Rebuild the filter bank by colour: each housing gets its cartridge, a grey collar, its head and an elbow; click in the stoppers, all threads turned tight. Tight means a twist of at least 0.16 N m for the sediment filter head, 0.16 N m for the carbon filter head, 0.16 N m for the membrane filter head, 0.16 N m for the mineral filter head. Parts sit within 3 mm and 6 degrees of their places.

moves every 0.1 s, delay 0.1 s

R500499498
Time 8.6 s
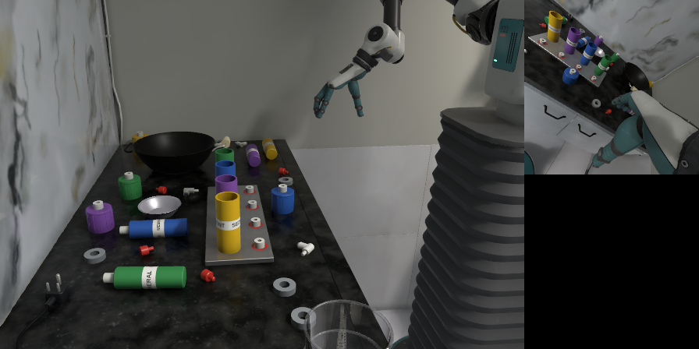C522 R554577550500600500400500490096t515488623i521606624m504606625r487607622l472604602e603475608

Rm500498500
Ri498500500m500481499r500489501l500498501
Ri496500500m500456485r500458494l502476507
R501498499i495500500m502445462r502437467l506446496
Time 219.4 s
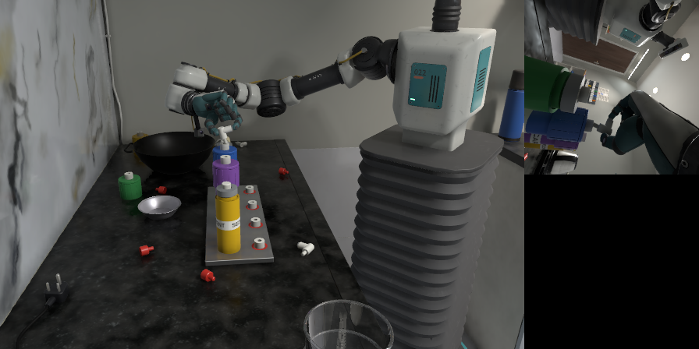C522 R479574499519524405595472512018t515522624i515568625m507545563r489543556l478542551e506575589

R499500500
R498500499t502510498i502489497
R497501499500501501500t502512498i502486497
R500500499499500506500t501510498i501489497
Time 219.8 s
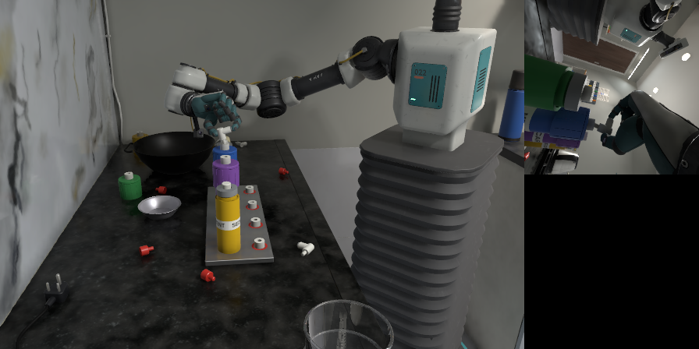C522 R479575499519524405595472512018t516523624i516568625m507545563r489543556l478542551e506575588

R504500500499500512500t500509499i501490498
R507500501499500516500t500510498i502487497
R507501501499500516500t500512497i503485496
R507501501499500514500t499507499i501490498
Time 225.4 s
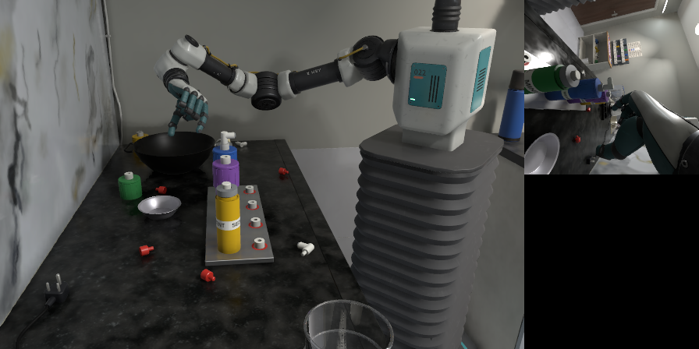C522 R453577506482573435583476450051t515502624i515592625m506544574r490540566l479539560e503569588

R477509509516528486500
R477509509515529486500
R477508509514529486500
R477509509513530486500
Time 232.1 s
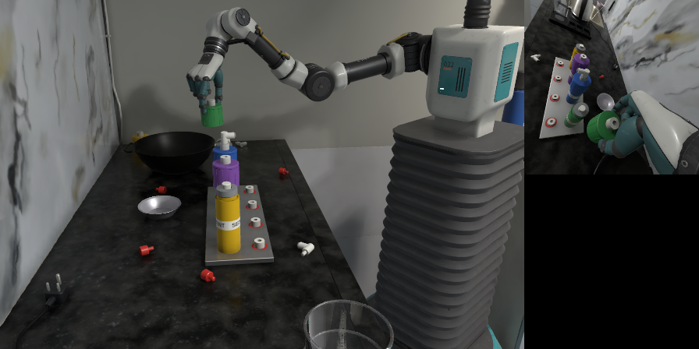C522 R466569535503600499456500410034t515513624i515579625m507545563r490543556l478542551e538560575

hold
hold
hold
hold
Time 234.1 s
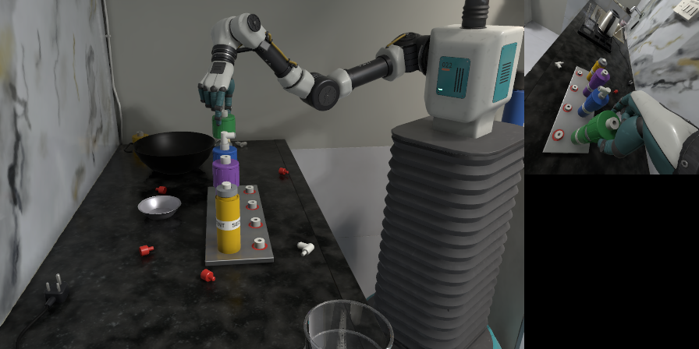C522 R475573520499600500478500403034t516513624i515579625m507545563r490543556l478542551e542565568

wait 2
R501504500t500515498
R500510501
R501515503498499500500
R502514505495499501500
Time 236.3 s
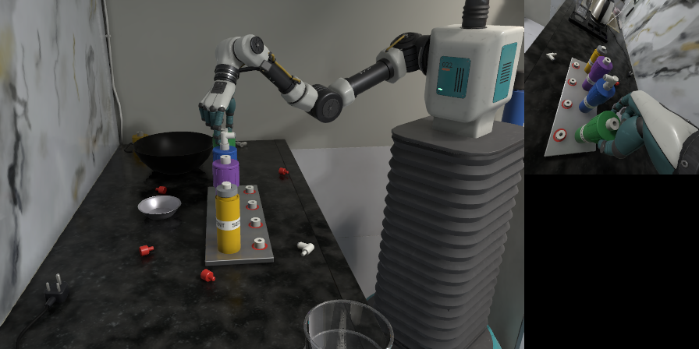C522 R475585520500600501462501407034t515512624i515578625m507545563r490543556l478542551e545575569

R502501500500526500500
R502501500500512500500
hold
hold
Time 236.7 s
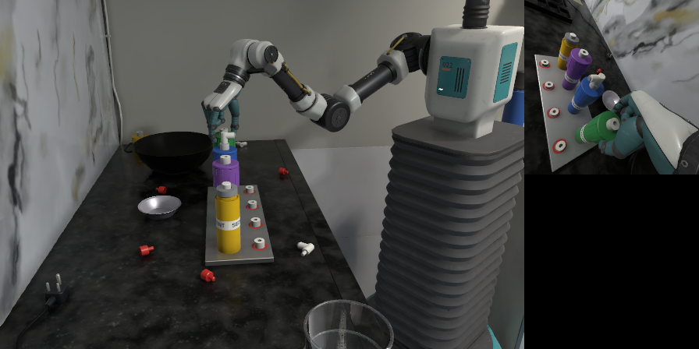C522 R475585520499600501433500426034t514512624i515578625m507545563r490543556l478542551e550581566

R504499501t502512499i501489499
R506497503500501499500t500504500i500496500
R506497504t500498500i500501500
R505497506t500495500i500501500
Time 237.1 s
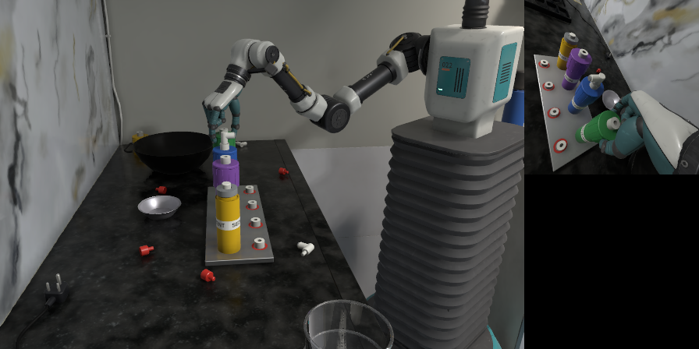C522 R476585521500600500432500427035t513513624i514581625m507545563r490543556l478542551e550581567

R502497512500500500500t500493500i500502500
R499498518t501495500i501504500m500499505r500498504l501498503
R500498526m500498507r500499504l500499503
R505499530m500498507r500498507l501498505
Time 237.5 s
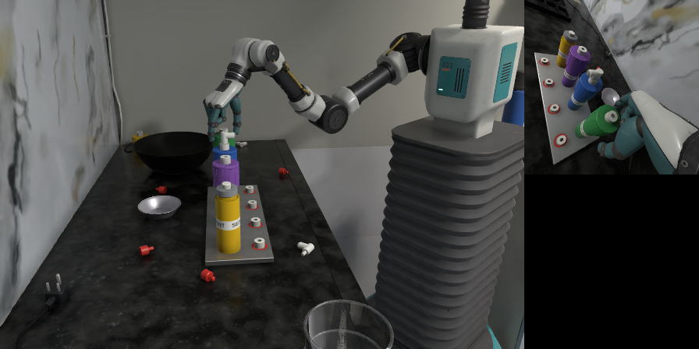C522 R476585525500600500432500426046t514507624i515592625m507544566r490542558l478541553e549582570

R515498529i501493500m500500506r500500504l500499503
R525498522i501490501r500500504
R532498508i503489501m500501503r500500502l500500502
R534498494i503492501r500500502
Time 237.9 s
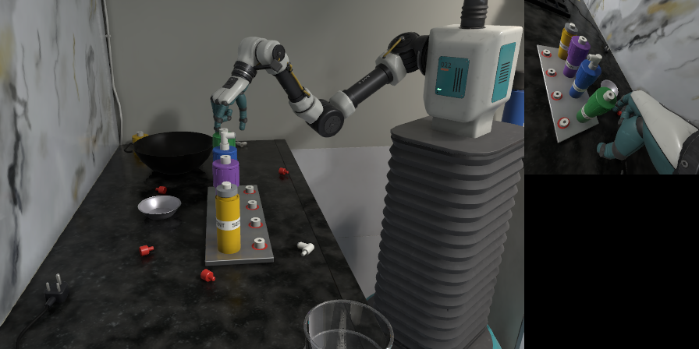C522 R480585536500600500431500427044t514506624i513588625m507543573r490541563l478540556e549588580

R529499481i503497501r500500502l501500502
R520500473i502501501
R506500470i501503501r500499501l501500501
R494499472i500505500
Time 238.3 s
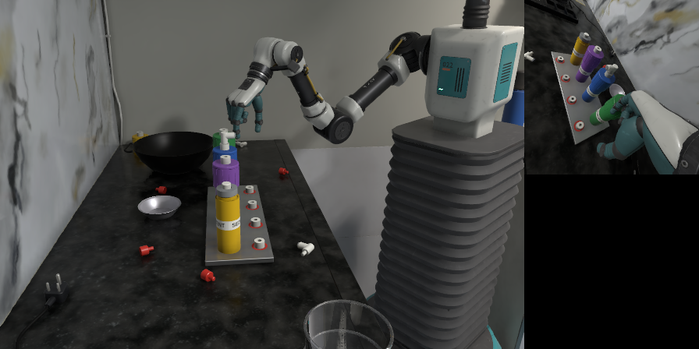C522 R490585528500600500432500427041t515506624i516582626m507544574r490541566l479539559e554592575

R482499479i500505500l500500501
R475499487i499507499
R471498500i498507499
R473498512
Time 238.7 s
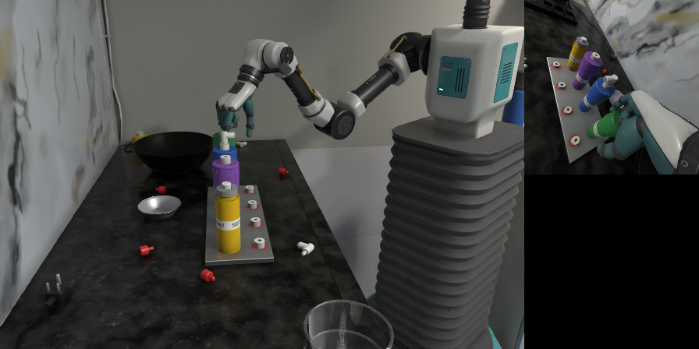C522 R483585520501600500433501426044t515506624i518587626m507544574r490540566l478539559e554587567

R480498524
R490498530i497497500
R504498532i498495500
R517498528i499493500
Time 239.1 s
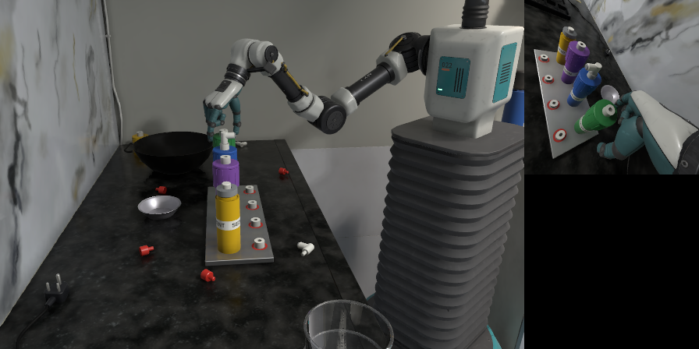C522 R475585529500600500432500426047t515506624i514594625m507544574r490540566l478539560e548583572

R527498518i501491501
R533498506i502491501
R533498491i503494501
R528499480i503498501
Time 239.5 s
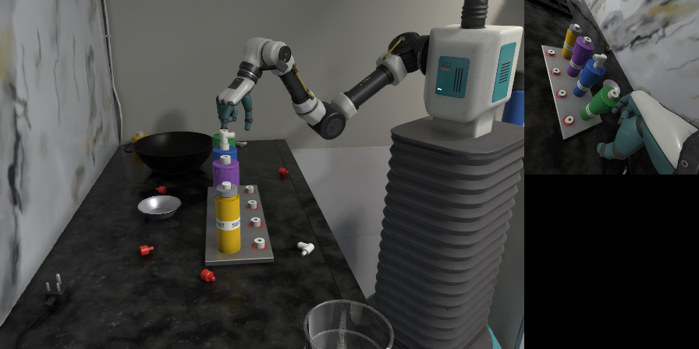C522 R484585536500600500431500427043t515506624i513584625m507544574r490540566l478539560e550590581

R517499471i503501501
R505500469i502504500
R492500472i501506500
R481499479i500508500
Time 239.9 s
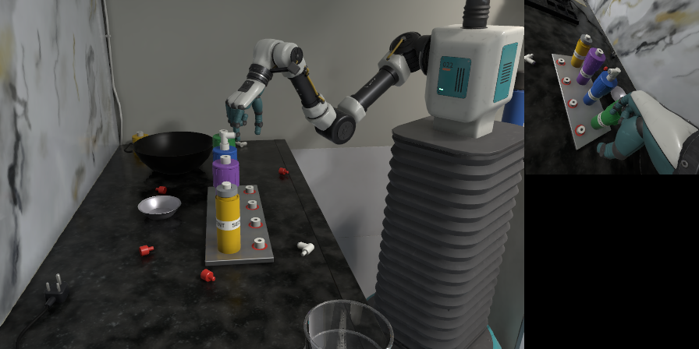C522 R490585525500600500432500427041t515506624i517580626m507544574r490540566l478539560e555592571

R474498490i499508499
R471498501i498508499
R474498515
R481498525i497500500
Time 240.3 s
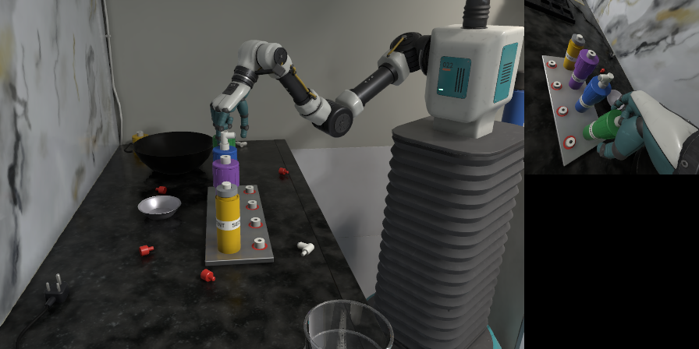C522 R479586521501600501433501426046t515506624i517591625m507544574r490540566l478539560e552585567

R495498531
R507498531i498495500
R519498525i500493501
R528498516i501491501
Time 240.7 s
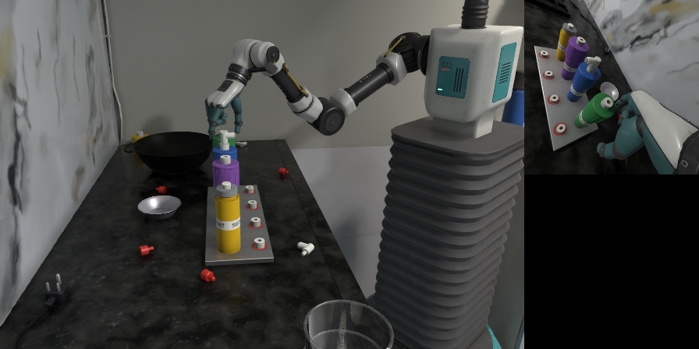C522 R476586533500600500432500427048t514506624i513594624m507544574r490540566l478539560e548585576

R533498502i503492501
R533499490i504494501
R526499477
R516500470i502502500
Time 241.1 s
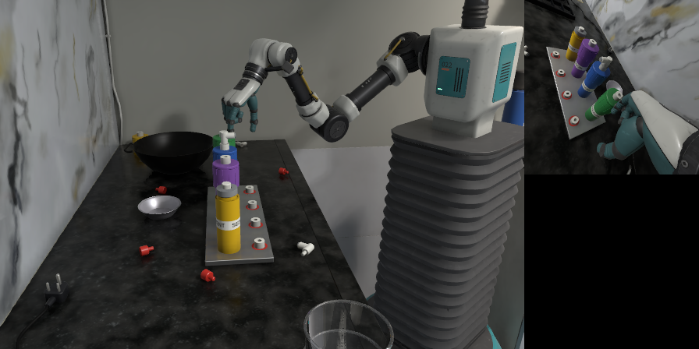C522 R488586534499600500432500427042t515506624i515582626m507544574r490540566l478539560e552592580

R502500469i501504500
R489499473i500506500
R479498482i500507500
R473498491
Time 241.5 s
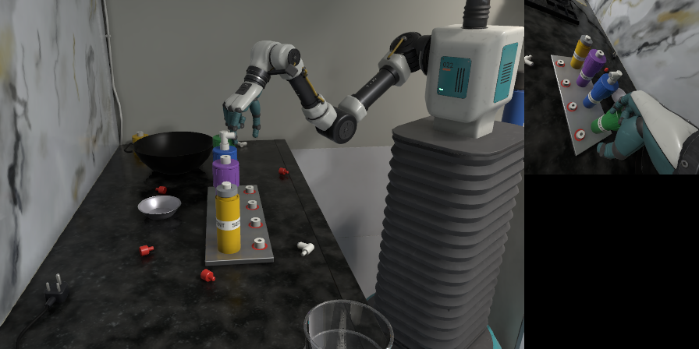C522 R488586522500600500432501426042t515506624i517583626m507544574r490540566l478539560e555590569

R471498505i498506499
R474498517
R484498527
R496498531i497496500
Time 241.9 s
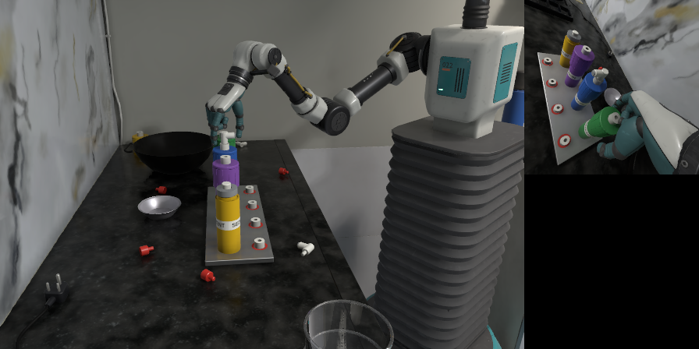C522 R476586524501600501432501426047t515506624i516593625m507544574r490540566l478539560e550584569

R510498530i498494500
R521498524i499492501
R530499513i501490501
R534499502i503489502
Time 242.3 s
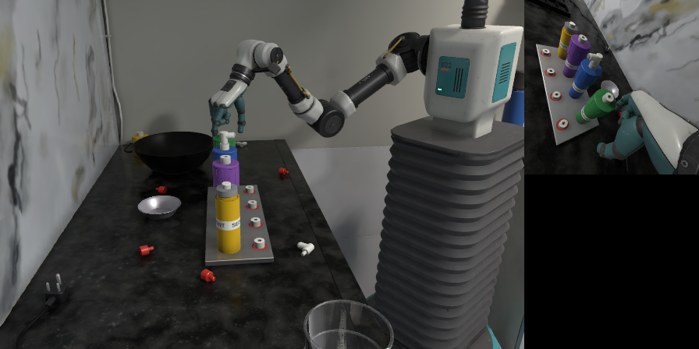C522 R479586535499600500431500427048t514506624i511594624m507544574r490540566l478539560e549588579

R534499487i504487502
R527499475500496499500i504494501
R512500470500490500500i503499500
R497500471500484500500i501502500
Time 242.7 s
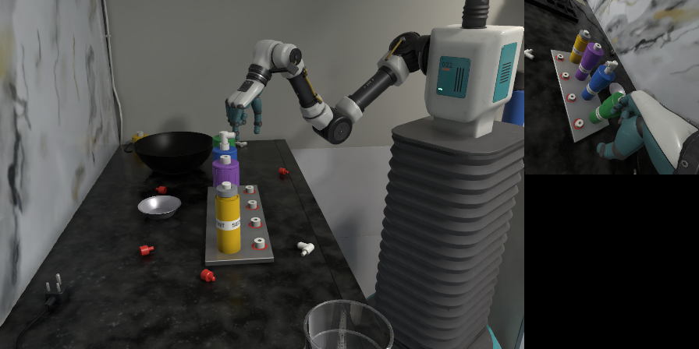C522 R490586530500600500433500426041t515506624i516581626m507544574r490540566l478539560e554593577

R482499476500480500500i499505500
R472498481500479500500i499506500
R469497490500479500500
R473497498499481500500t500506500
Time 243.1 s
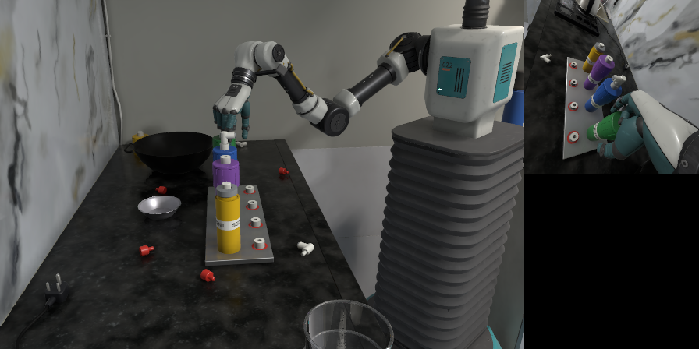C522 R482587520500600501456501410043t515506624i516586626m507544574r490540566l478539560e550585571

R484497501499487500500i499502499
R495497501t501506500
R501497500500499501500t501504500i500501500
R502498500t500501500i500497500
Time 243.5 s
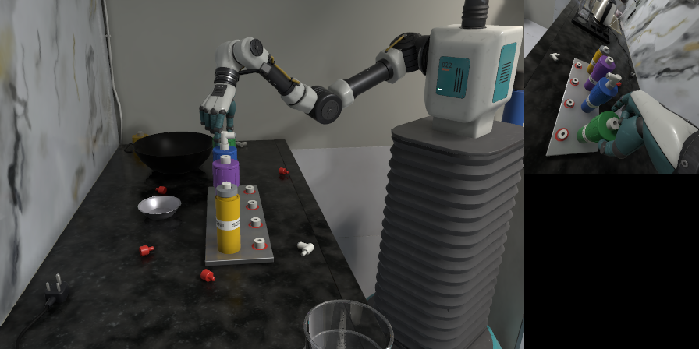C522 R476587520501600500470500405039t515511624i515588625m507544574r490540566l478539560e545575571

Rt500505500i501491500m500500499r500500499l501500499
Rt501511500i501487500m500500497r500500497l501500497
Rt501514499i501487500
Rm500500497r500500497l501500497
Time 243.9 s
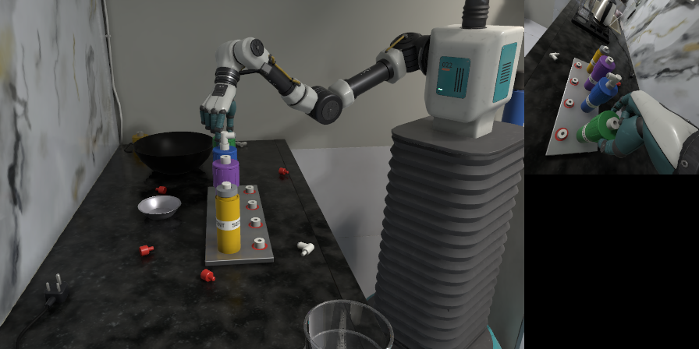C522 R476587521500600500470500405034t515513624i515582625m507544572r490540564l479539558e545576571

Rt501516498i501486499m500500497r500500497
Rm500500497l500500498
Rm500500497r500500497l500500498
R502498499500504500500m500500497l500500498
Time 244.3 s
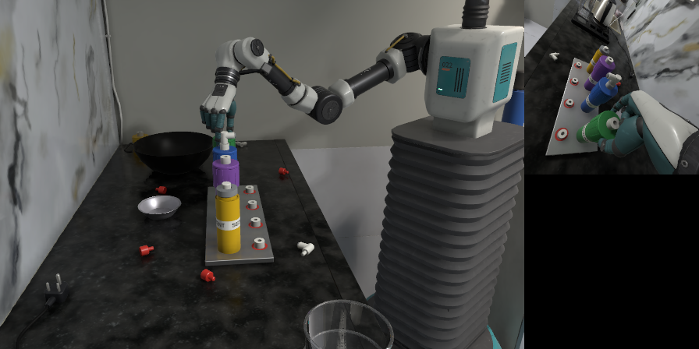C522 R476587521500600500470500405033t515514625i516581626m507544568r490540561l479540555e545576571

R502498499500511500500m500500497r500501497l500501498
R502499499500520500500
R502499499500526500500m500500497r500501498l500501498
R501498500500530501500
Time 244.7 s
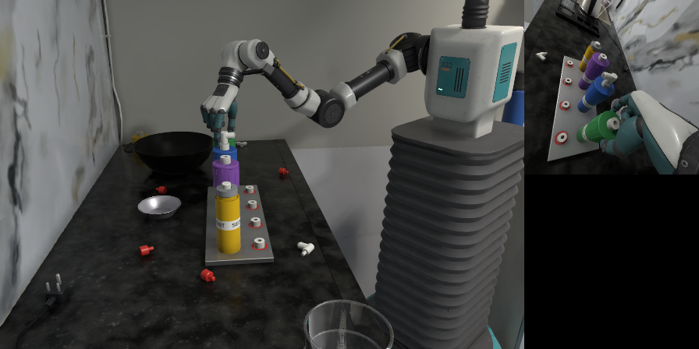C522 R476587520500600500453500412033t511514624i517581626m507544565r490541558l478541553e546578570

R501498500500531501500t508516498m500501498r500501499l500501499
R501498500500528500500t511516498i499488498
R502498500500521500500
R501498500501514500500t512515498r499501499
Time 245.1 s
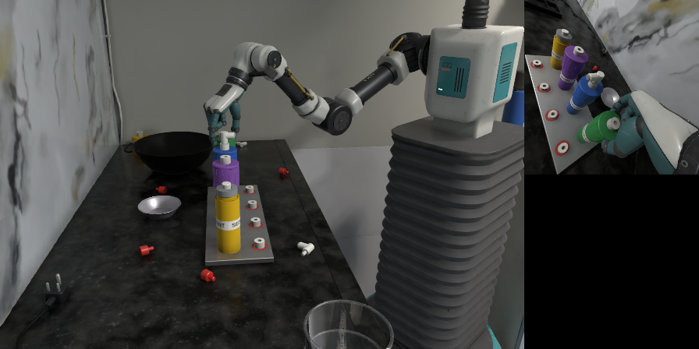C522 R476587520500600499424500435033t509514624i517581626m507545563r490541557l478542551e551583566

R501498500500494500500
Rt513515498i498487498r500502499
hold
hold
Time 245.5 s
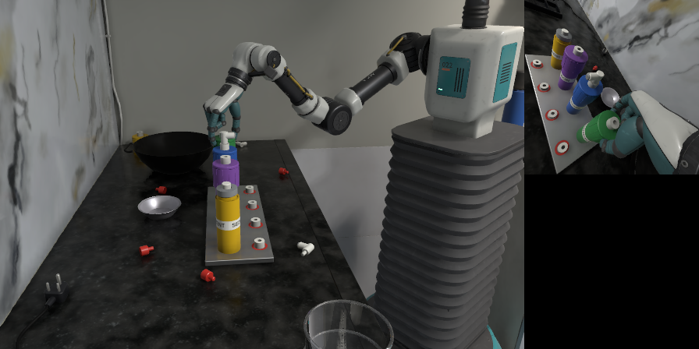C522 R476587521500600499427500432033t513514624i516581625m507545563r490543556l478542551e551583566

hold
R502497499t505508500i500494500
Rt501500500i501500500
R502496500t500498500i500502500
R502494500t501496500i500504500
R502488500t501491500i499508500m500499503r500499502l500499501
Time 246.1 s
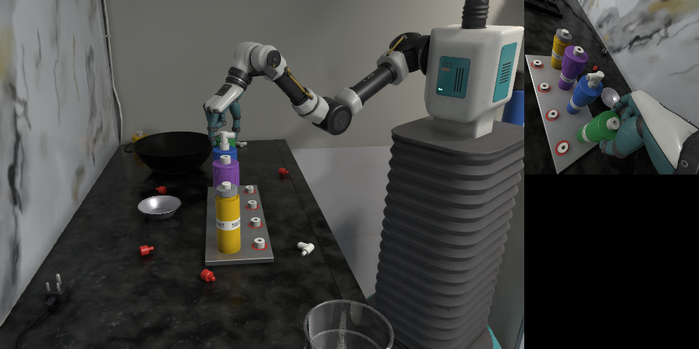C522 R476587520501600500427500432036t512512624i516582625m507545563r490543556l478542551e551583566

R501481502500502501500t501493500i499506500m500499506r500498506l500500503
R496471510499506502500t501496500i499503500m500500506r500499504l501498505
R490465522499513504500m500500506r500497504l500499503
R483467540498522508500t501500500m500500506r500498504l501498503
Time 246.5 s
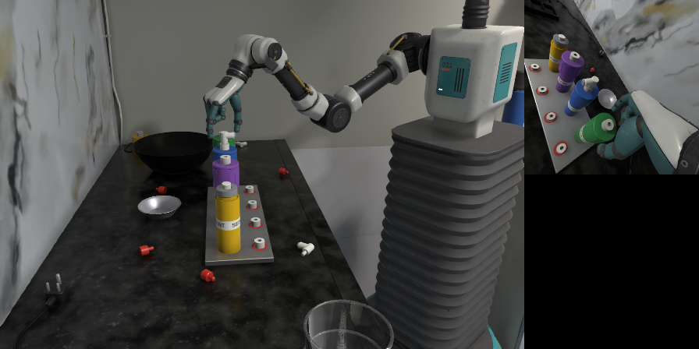C522 R475580521499600499424499435046t514505624i515589625m507544568r490542560l478541554e550580565

R480477554497530510500t501506500i500495500r500499505l501499504
R483486564496535512500
R489493567497537512500i500496500l500500502
R500503565499538511500t500504500i500495500
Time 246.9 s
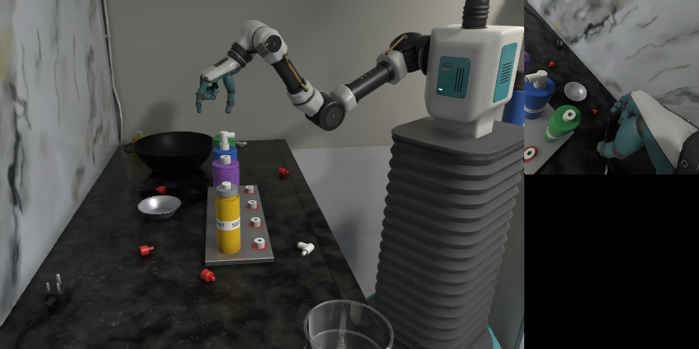C522 R467571541486599497407486467040t515509624i515585625m507544574r490540565l479539559e547582574

R508512564501539510500t500502500i500498500
R515519562501539509500t500507500i501493500m500500499r500500499l500500499
R515522561501538509500t500501500i500498500m500500501r499500500l501500500
R507520563499539510500t500506500i500492500m500500499r500500499l500500499
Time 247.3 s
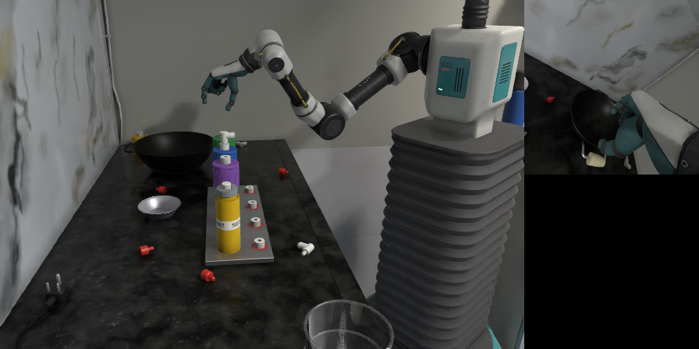C522 R467574567473596507406472518034t515513624i515581625m507544574r490540566l478539559e551593586

R494515562496538510500t500499500i500501500m500500501r500500501l500500501
R479511562492537509500
R471511559488534507500t500497500i500504500
R473516554485533505500
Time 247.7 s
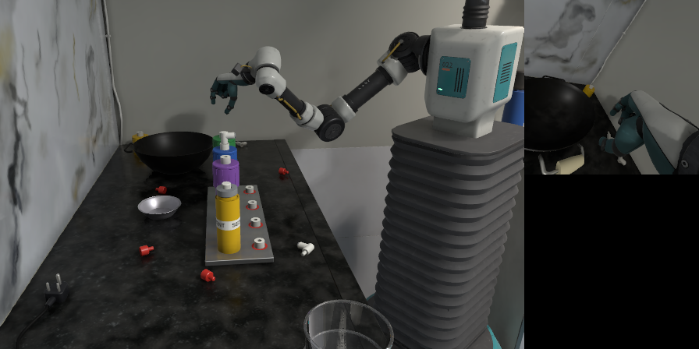C522 R464581592467593516431464563031t515515624i515578626m507544574r490540566l478539560e551596599

R482523547483533504500
R493530541483533502500
R502535536484534501500
R511539532486534500500
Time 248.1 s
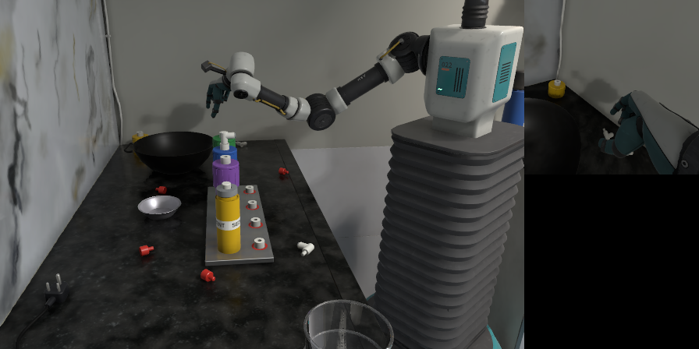C522 R455591611468594510469479593033t515513624i515580626m507544574r490540566l478539560e546589606

R517539528488535499500
R521537526491534499500
R521532521493530498500
R517526515496522498500
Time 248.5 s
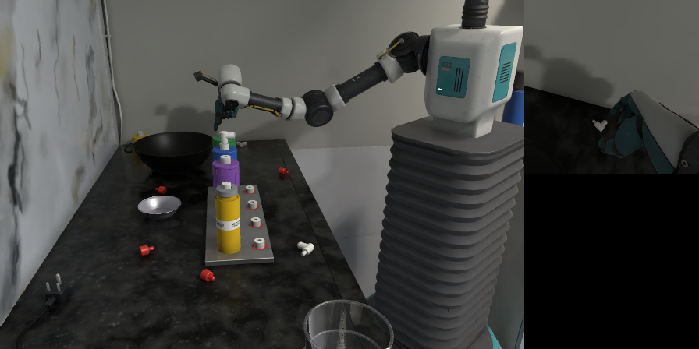C522 R461607623474596508515496599033t515513624i515580626m507544574r490540566l478539560e545587609

R512518509498513499500
R507509504499506500500
hold
hold
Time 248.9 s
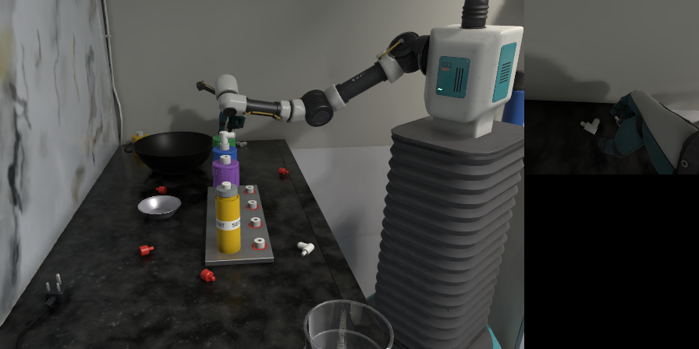C522 R465616628477597509537500593033t515513624i515580626m507544574r490540566l478539560e545587610

hold
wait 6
R498504502500501500500t500501500i500499500
R494510504t500506500i500494500m500500499r500500499l501500499
R491516505500502500500t500501500i500499500m499500500r500500499l501500500
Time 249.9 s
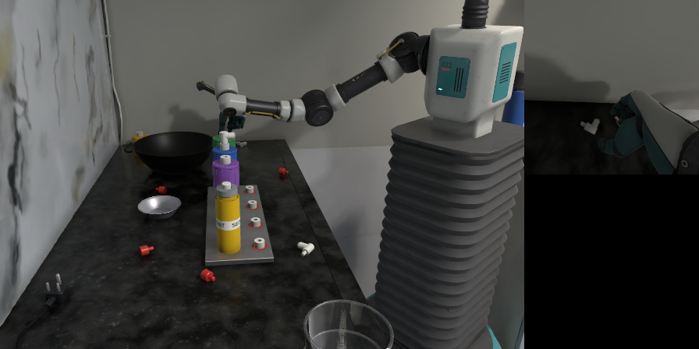C522 R465616628477597509537500593033t515514624i515580626m507544574r490540566l478539560e545587609

R490518505t500507499i500494499m500500499l500500499
R493518504t500504500i500495500m500500501r500500501l500500501
R497513503500500500500
R500506502t500503500i500496500
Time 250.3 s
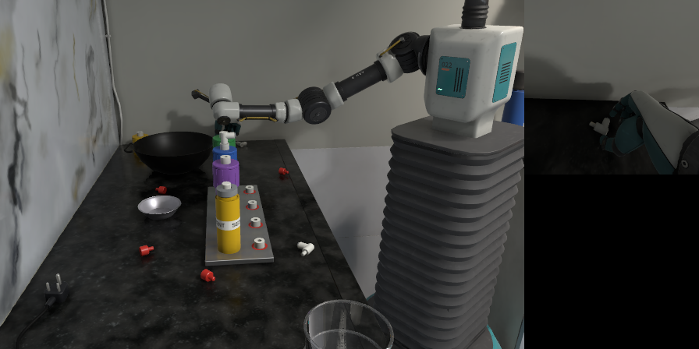C522 R461624630478597509539500592024t515520624i515574625m506544574r490540566l479539559e543584605

Rt500504500i500495500
Ri500495500l500500499
Ri500495500
Ri500496499m500500499r500500499
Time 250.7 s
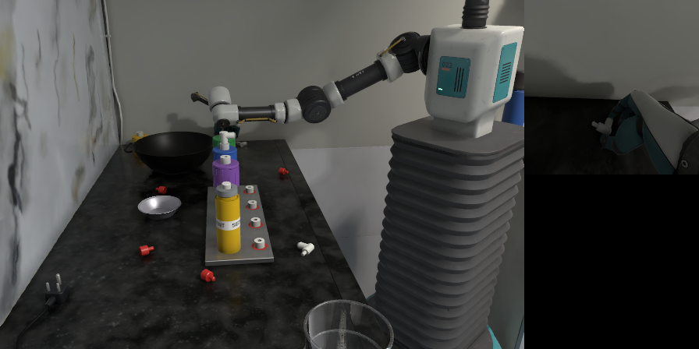C522 R460626630478597509539500592020t515521624i515569626m506544575r490540567l479539560e542583604

Rt501511498i501489497m500500497r500500497l500501498
Rt501518496i502483495l501500497
R502495500t502520495m500500497r500500497l501501497
R502486500t502521495i503483495m500500497r500500497
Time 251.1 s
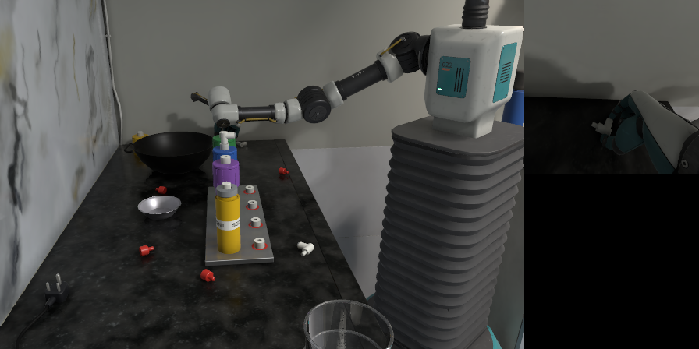C522 R460626630478597509539500592018t515522624i515567625m506544572r490540564l479539558e542583604

R502473496500496500500t501517496i502486496m500500497r500500497l501500498
R504462490499489498500t501511498i501491498m500500497r500500497l500500498
R505460484498481497500t501509498i500493498m500500497r500500497l500500498
R505466479497476496500m500500497l500500498
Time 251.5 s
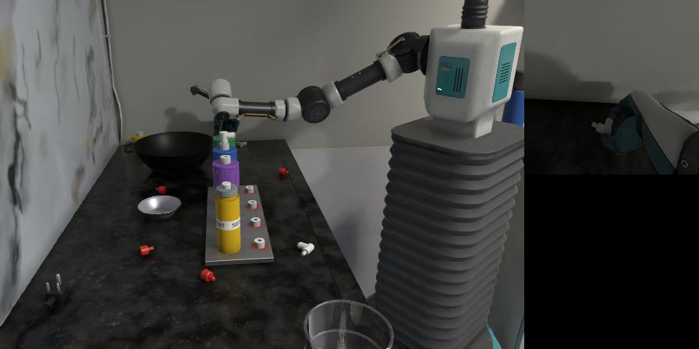C522 R460617629478597507533500594018t514522624i515567625m507544569r490540561l479540555e542583606

R505473476496473496500t501511498i501490498m500500497r500501497l500501498
R504477475496472495500t501509499i501491499m500500497l500501498
R504479475497471496500
R504480474498471496500i502491498m500501498r499501499l500501499
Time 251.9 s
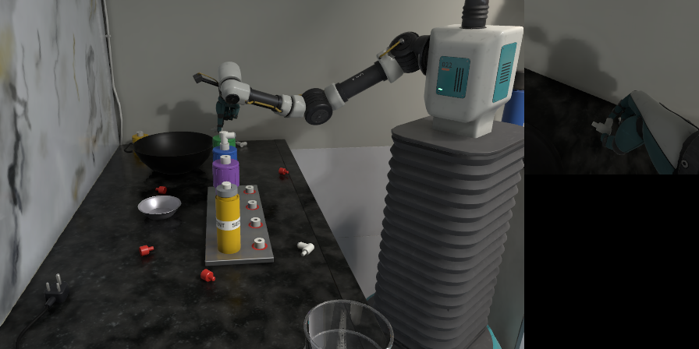C522 R462606619483599496499504600018t515523624i515568626m507544565r490541557l479541552e545586611

R504481474499471497500
R504481473500471497500
R504481474500471498500i501492498r500502499
R505481473501472499500
